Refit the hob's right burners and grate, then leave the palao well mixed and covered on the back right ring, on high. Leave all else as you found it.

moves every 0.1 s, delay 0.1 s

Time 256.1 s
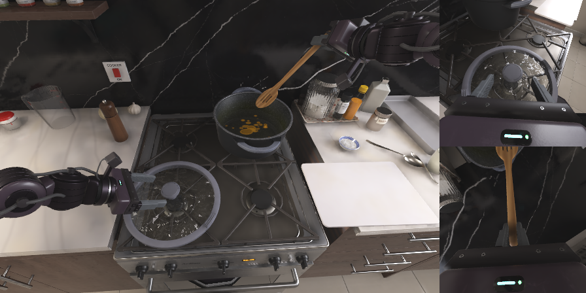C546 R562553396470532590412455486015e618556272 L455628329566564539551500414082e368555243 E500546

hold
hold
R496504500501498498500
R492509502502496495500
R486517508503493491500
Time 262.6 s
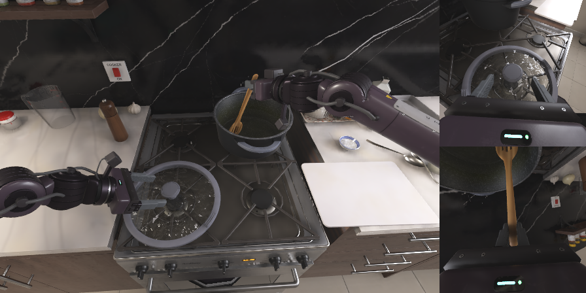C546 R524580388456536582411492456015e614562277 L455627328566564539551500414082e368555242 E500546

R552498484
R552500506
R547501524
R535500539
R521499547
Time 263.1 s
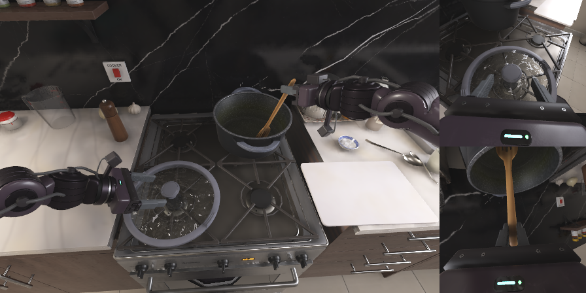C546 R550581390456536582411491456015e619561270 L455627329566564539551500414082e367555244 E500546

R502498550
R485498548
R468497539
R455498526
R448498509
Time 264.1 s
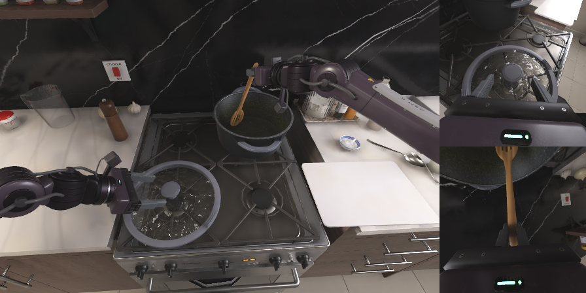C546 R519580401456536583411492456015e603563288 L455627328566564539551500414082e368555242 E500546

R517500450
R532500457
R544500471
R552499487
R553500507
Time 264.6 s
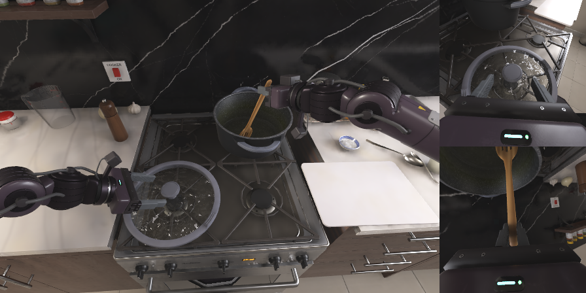C546 R537580382456536582411492456015e619561269 L455627329566564539551500414082e367555243 E500546

R548500523
R535500538
R521499547
R502498550
R485498548
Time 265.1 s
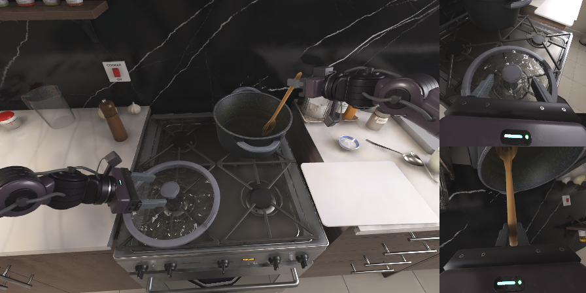C546 R553580404455536582411491455015e614562277 L455627329566564539551500414082e367555243 E500546

R468498539e464497540
R455498527
R448498509
R446499492
R453499474
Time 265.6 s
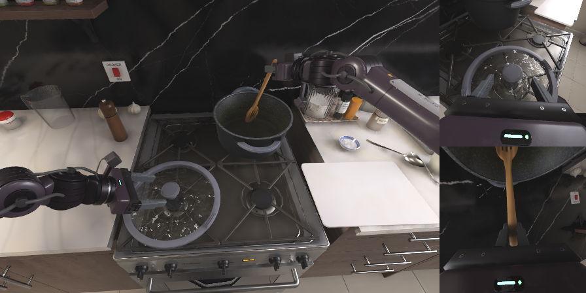C546 R529581415456536582411492456015e599562292 L455627328566564539551500414082e368555242 E500546

R464498460
R482498451
R498499447
R518498451
R534495460
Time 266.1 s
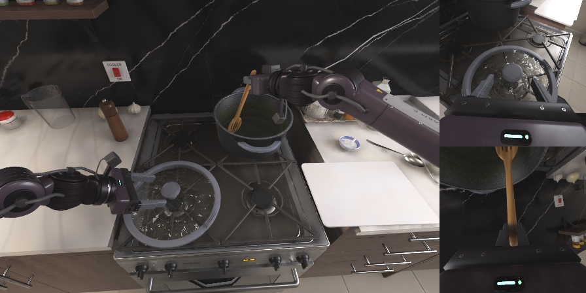C546 R520580392456535583411492456015e610564282 L455627328566564539551500414082e368555243 E500546

R546490478
R551484497499501501500
R553476516498505506500
R550470528497508511500
R539467528496511513500e497490507
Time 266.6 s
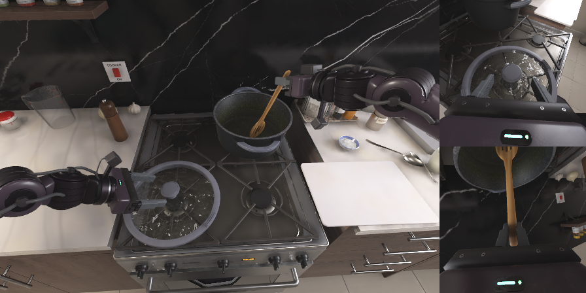C546 R546571390458535584409485461015e618560271 L455627329566564539551500414082e367555243 E500546

R528465521495513514500
R521466509495513514500
R518470499496511513500
R514478494497508510500
R511486493498506507500
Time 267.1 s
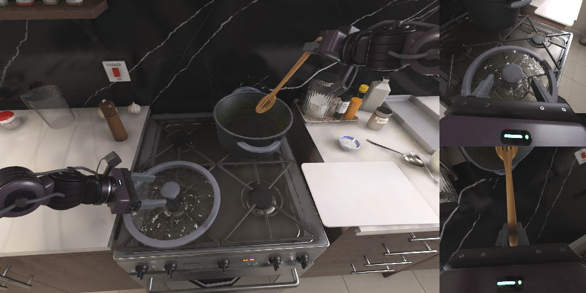C546 R560554397468533589410459483015e618555272 L455627329566564539551500414082e368555243 E500546

R506493496
hold
hold
R499499498
R500499497500500501500
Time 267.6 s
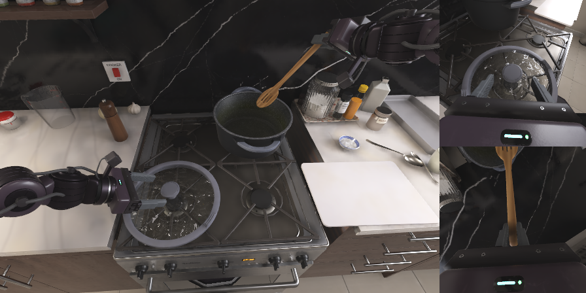C546 R562552396470533590412455487015e618555272 L455627329566564539551500414082e367555243 E500546

R505501494499502503500
R511505491499504505500
R521510484497508509500
R529514477495511514500
R536517472495513517500
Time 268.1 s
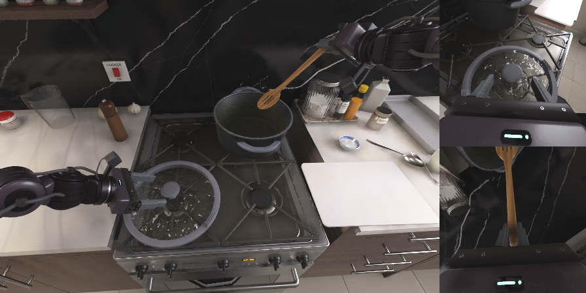C546 R569556391475533591417445497015e623556263 L455627329566564539551500414082e368555243 E500546

R539519470494515518500
R540520470494515518500
R539521470494515518500
R539521469493516519500
R539521469493516519500
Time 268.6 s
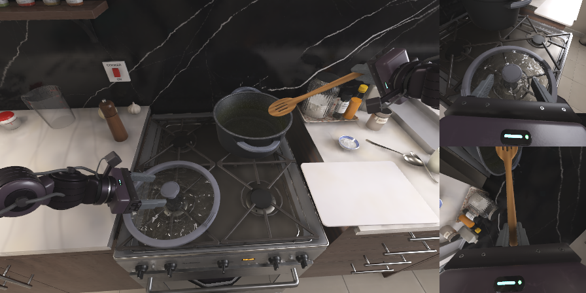C546 R591567375489537592444421525015e629553240 L455627329566564539551500414082e367555243 E500546

R538521469493515519500
R537522468494515519500
R535524467493516519500
R531526465493516519500e496492471
R526530464493517520500e495493473
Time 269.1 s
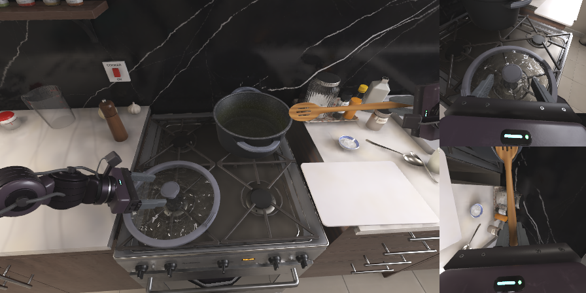C546 R613582355502549587492413549015e628546221 L455627329566564539551500414082e367555244 E500546

R522532463493517522500e494493475
R519535462492518522500
R516535461492518522500
R514536461492518522500
R514535461493518522500
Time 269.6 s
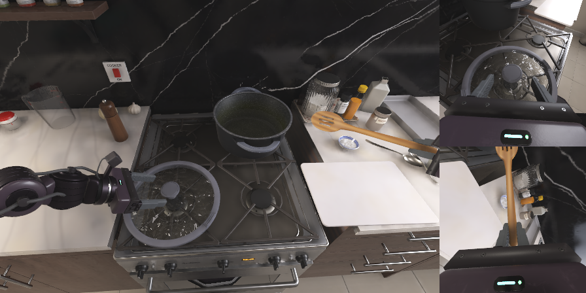C546 R623599337507562578540426554015e624542207 L455627329566564539551500414082e367555244 E500546

R514535461493517522500
R514535461492517522500
R515535461492518521500e494500488
R513535462492518521500e495501489
R509536466493518522500e498503496
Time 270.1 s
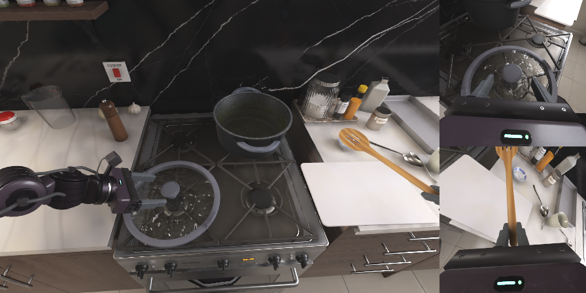C546 R632621314503576565585464538015e620540199 L455627329566564539551500414082e367555244 E500546

R504537472493518522500e501504500
R499535481493516520500
R496530488494513517500
R496523493497509511500
R498517496499504505500
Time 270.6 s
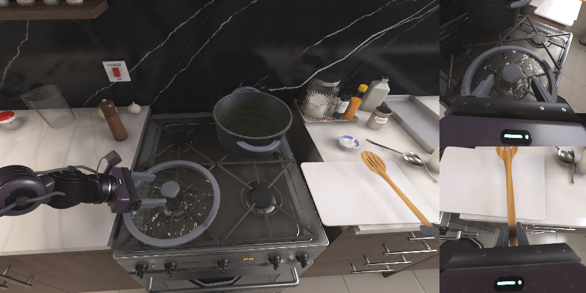C546 R632639304493582556599499514015e621543201 L455627329566564539551500414082e367555244 E500546

R499513497
R499511498500500500500
R499506499
hold
hold
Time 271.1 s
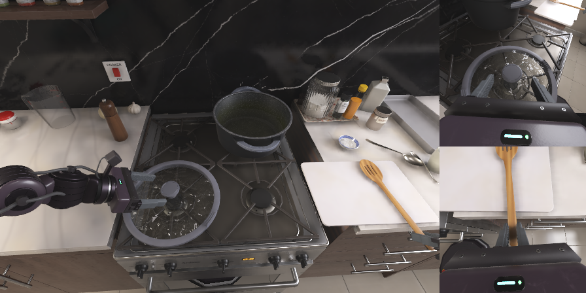C546 R632644304492582556599500514015e623544204 L455627329566564539551500414082e367555244 E500546

hold
hold
hold
R498499501
hold
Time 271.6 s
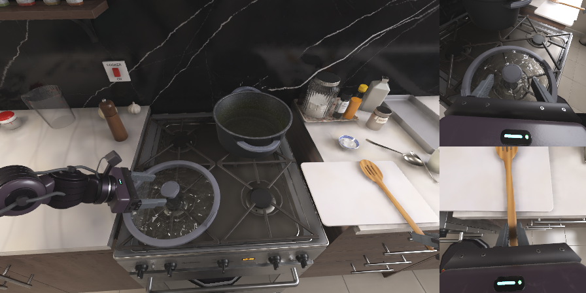C546 R632644304492583556599500514015e623544204 L455627329566564539551500414082e367555244 E500546

hold
hold
R499499499500500500527
hold
hold
hold
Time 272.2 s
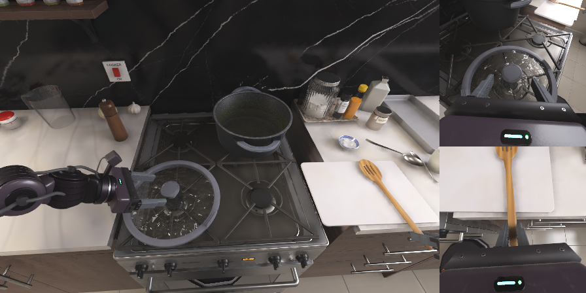C546 R631644304492583556599500514015e623544204 L455627329566564539551500414082e367555244 E500546

hold
hold
hold
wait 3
R500497498 L501501500
R500494496 L504504501
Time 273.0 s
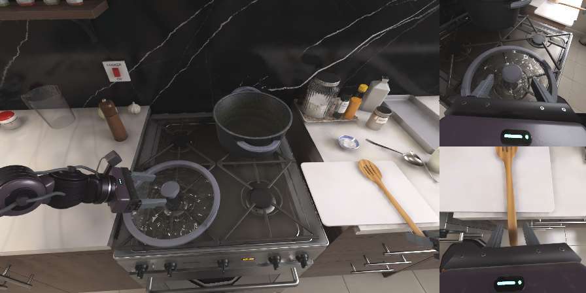C546 R631644304492583556599500514042e623544204 L455627329566564539551500414082e367555244 E500546

R500489492 L507507503
R501481487 L510510505
R501476483 L512511507
R501475482e487493479 L513512507e507500523
R501479485 L512511506
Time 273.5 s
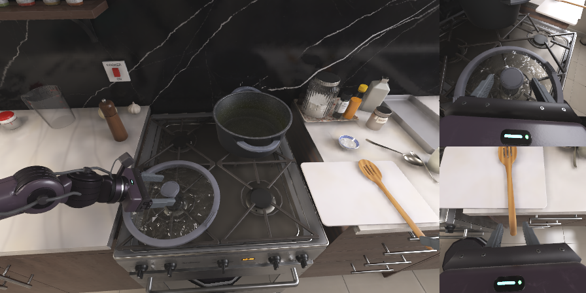C546 R632633296493582556599500513042e617540195 L462634333566564539551500414082e370556254 E500546

R501485490 L509508505
R500492494 L505506502
L502502501
hold
hold
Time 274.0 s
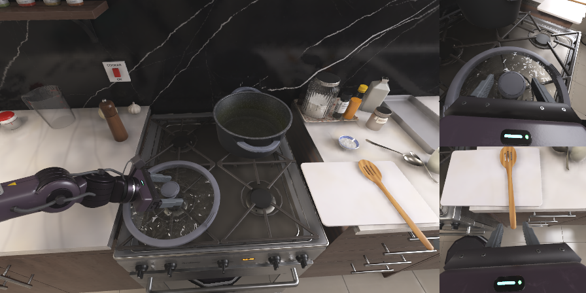C546 R633630294492583556599500514042e615538191 L464636335566564539551500414082e371557258 E500546

L499499498500500500460
L499499499500500500460
L499499499500500500460
hold
L500499499500500500460
L500499499500500500472
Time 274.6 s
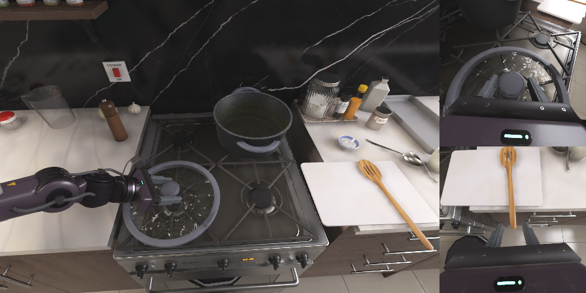C546 R633630294492583556599500514042e615538191 L464636335566564540551500414055e371557258 E500546

hold
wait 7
R500500498
hold
hold
R500499499
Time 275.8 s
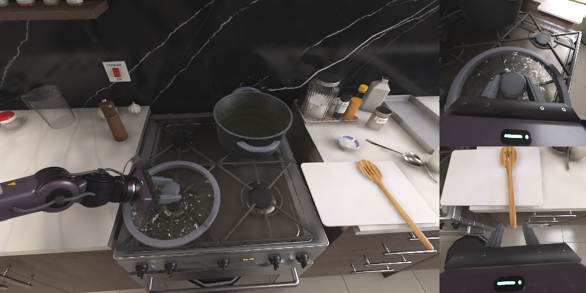C546 R633630294492583556599500514042e615538191 L464636335566564540551500414055e371557258 E500546

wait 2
L500494498
L500486499
L503471503501499499500
L505458507501498499500
L507450508501497499500
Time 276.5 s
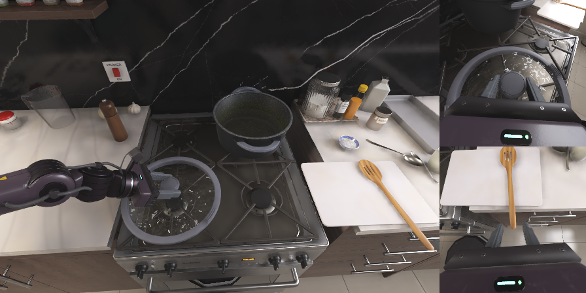C546 R633630294492583556599500514042e615538191 L465626336565565540553500415055e370555256 E500546

L510446511501497499500
L513447515501497500500e504485512
L516451519501497500500e509482520
L522460525501497499500
L528470530501497499500
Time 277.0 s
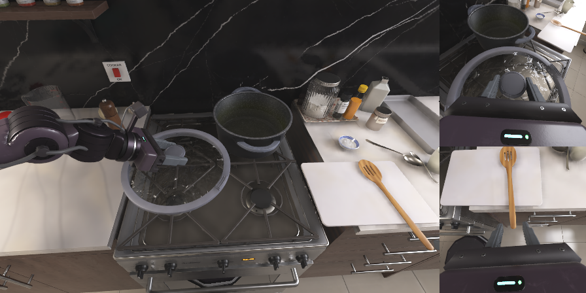C546 R633630294492583556599500514042e615538191 L473600346562565544558500419055e374546265 E500546

L532480535501497499500
L533491537501497500500
L534496537501497500500
L534497537501497499500
L534497537501497499500e539496534
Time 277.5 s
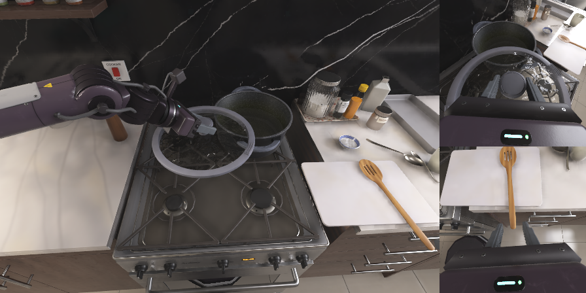C546 R633630294492583556599500514042e614538190 L492596366560564548563500422055e391543287 E500546

L533496538501497500500e543496532
L533496538501497500500e546499529
L533498537501497500500e547503525
L533497538501496500500e551503522
L533496538501496499500e554502518
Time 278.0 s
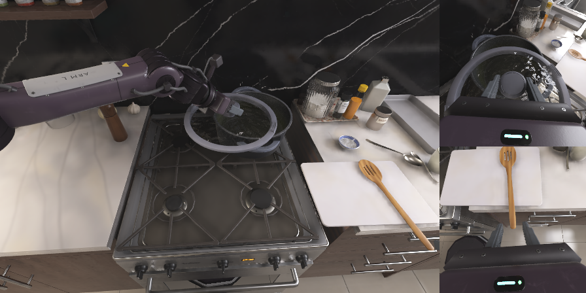C546 R632630294492583556599500514042e614538190 L514596391556564552568500426055e417543302 E500546

L531498536501497499500e558505515
L529498535501497500500e560507509
L524501528e557510505
L518507520501498500500e549512500
L510509513e538511498
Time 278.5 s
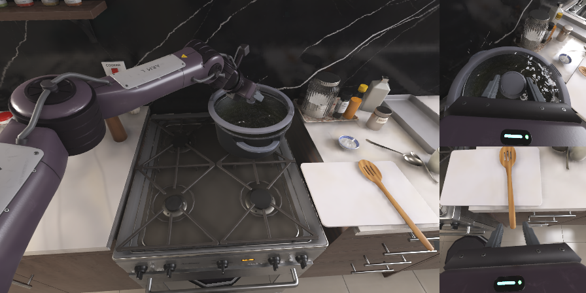C546 R632630294492583556599500514042e613538190 L529599407555564553570499429055e446546306 E500546

L504506508
L499502504
L497500499501500500500
hold
hold
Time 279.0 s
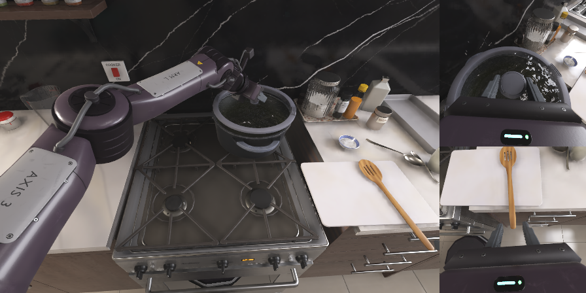C546 R632630294492583556599500514042e614538190 L530601409554564554571500429055e452549306 E500546

hold
hold
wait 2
L497496496
hold
hold
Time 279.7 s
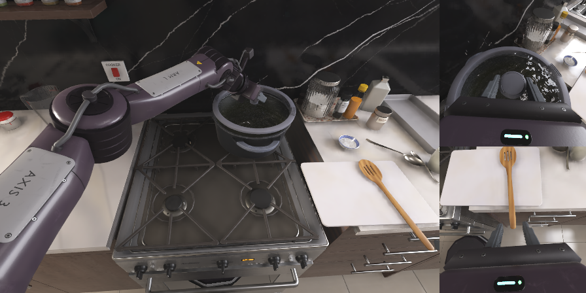C546 R632630294492583556599500514042e614538190 L530601408554564554570500429055e451549306 E500546

hold
L497501497
L496505497
L496507497
L497506497
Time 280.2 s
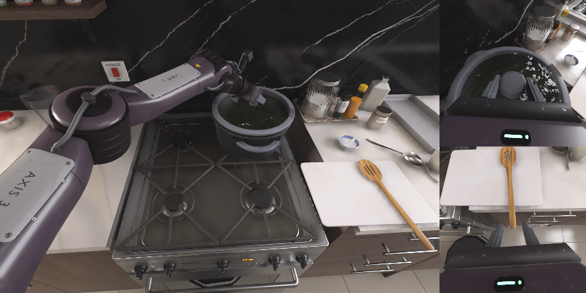C546 R632630294492583556599500514042e614538190 L529604409554564554571500429055e451550306 E500546

L498505497
L498504497
hold
hold
L498499497
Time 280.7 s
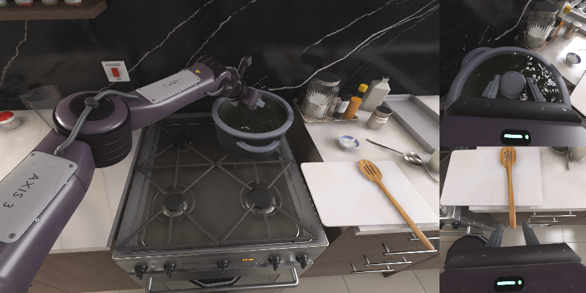C546 R632630294492583556599500514042e614538190 L529607409554564554571500429055e451552306 E500546

hold
hold
L498497497
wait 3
L498497497
hold
hold
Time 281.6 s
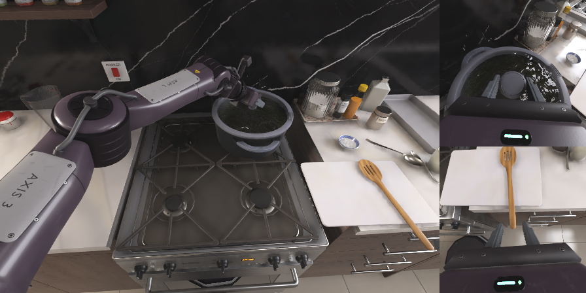C546 R632630294492583556599500514042e614538190 L529607408554564554571500429055e450552306 E500546

hold
L498497497
hold
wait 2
L499498498500500500521
hold
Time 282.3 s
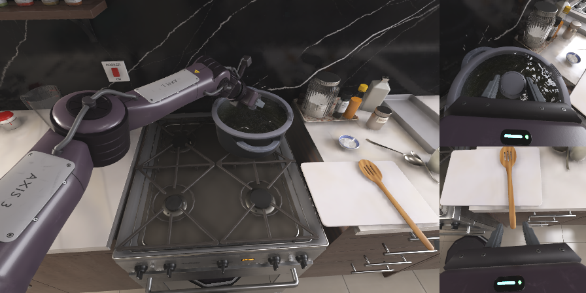C546 R632630294492583556599500514042e614538190 L529607408554564554570500429055e450552306 E500546

hold
hold
hold
hold
L498500497
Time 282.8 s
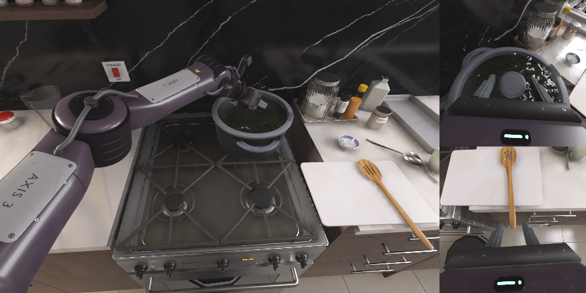C546 R632630294492583556599500514042e614538190 L529606408554564554570500429076e451552306 E500546

R496494499 L495497495
R491487499 L492491492
R481478502501499500500 L484482485
R470472507502498500492 L476476477
R461476515 L467481469500498500500
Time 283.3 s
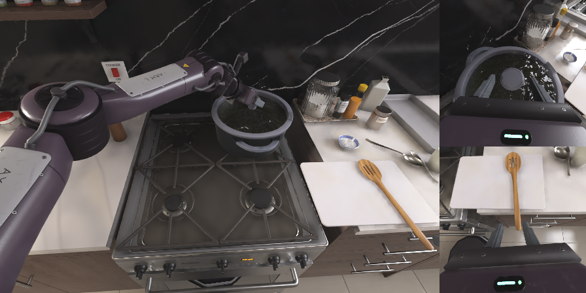C546 R624622296491582557599500515042e611536187 L523600402554564555571500429076e436546306 E500546

R456485523501499500500 L462492463500495500500e444491490
R455494529502498501500 L460500462499494500500e448495487
R456500531502498501500 L460506462499495500500e452498484
R456501532502498500500 L460508463499495500500e455500481
R455501532502498500500 L458511465499494501500e459502479
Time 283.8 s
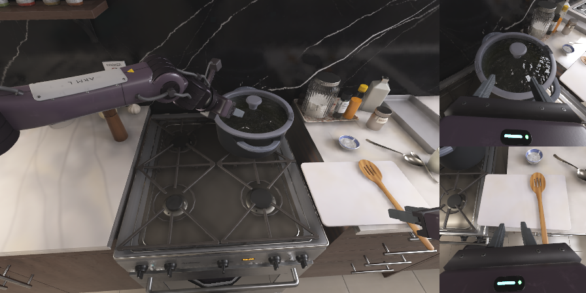C546 R600619312489580559598500518034e620541199 L502600382548564560578500437076e407544298 E500546

R454501532502498500500 L456513467500494500500e461505477
R454501531501498500500 L455516468500494500500
R455500531502498501500 L454519471499494500500
R455501531502498501500 L454521474499494500500
R456501531501498500500 L455522475499494501500e471510468
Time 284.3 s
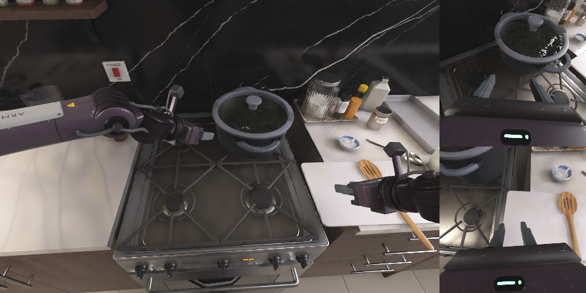C546 R576620330486578561598501522034e629550228 L478609366541565565585500447076e386548282 E500546

R456501531502498500500 L455523476499494501500e474508468
R458500529 L454523477499494500500e475508466
R462500526501499500500 L454523477500494500500
R472500519501499500500 L454522477500494500500
R483500511501499500500 L455523476499494500500
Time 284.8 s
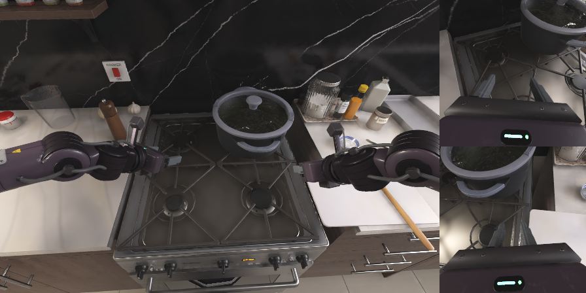C546 R554621345484577562597500524034e626560255 L450623352532566568591500458076e373554260 E500546

R492499504 L458521477500494500500
L463518480500495501500
L473514485500496501500
L483509491500497500500
L492504496
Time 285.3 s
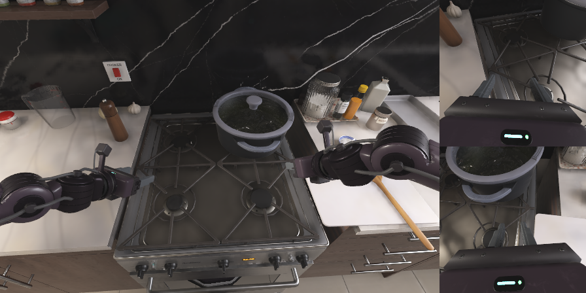C546 R553621347484577562597500525034e625561258 L435631345526566571594500465076e368556244 E500546

hold
hold
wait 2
L500499499
hold
L501499500
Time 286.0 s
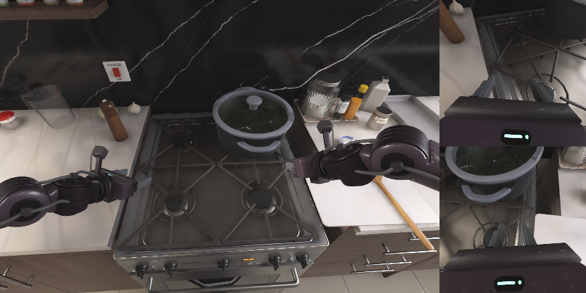C546 R553621347484577562597500525034e624561258 L434632344526566571594500465076e368556244 E500546

L502499500
hold
hold
hold
B493500496
B479501487
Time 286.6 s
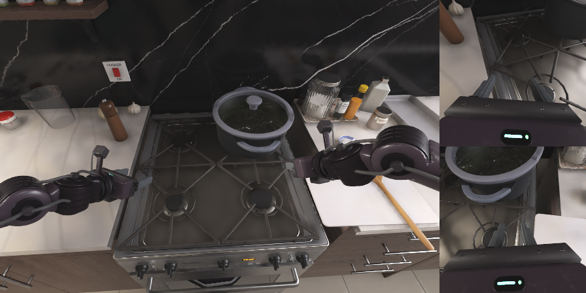C547 R553621346484577562597500525034e625561257 L435632344526566570594500465076e368556243 E500546

B464502477
B454502472
B452502472
B459502476
B474502483
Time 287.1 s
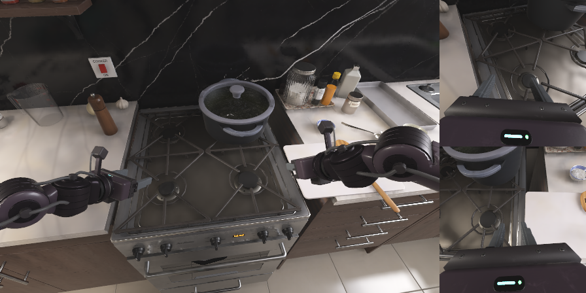C546 R553620347484576563597500525034e624561261 L434631345526565571594501466076e367556246 E500546

B489501492
B489499493
B476498485
B461498476
B453497472
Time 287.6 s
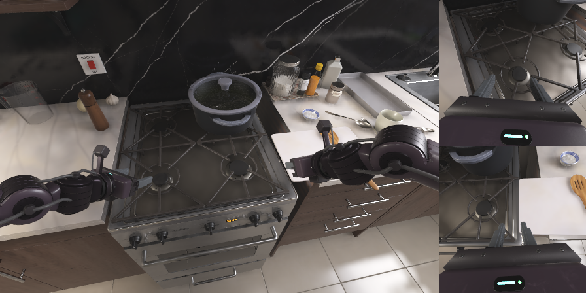C547 R553622345484577561597500525034e626560249 L435633343526567570594500465076e369555238 E500546

B453497473
L500500500 B462497478
B478499487
hold
hold
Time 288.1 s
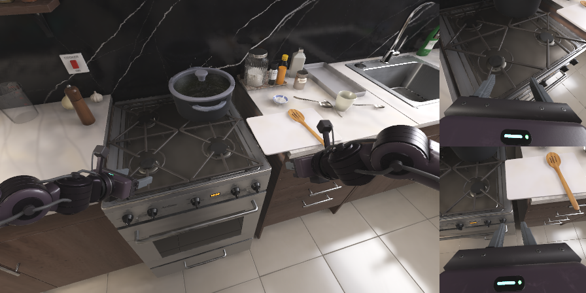C546 R553620348484576563597500525034e623561262 L434631346526566571594501466076e367556248 E500546

hold
hold
hold
hold
hold
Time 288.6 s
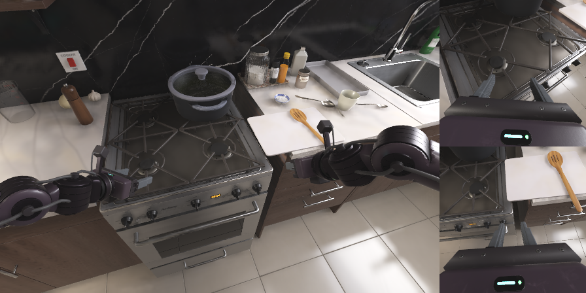C546 R553621346484576562597500525034e624561258 L435631344526566571594500465076e368556244 E500546

hold
hold
hold
R497504496502500501500
R493510494505500501500
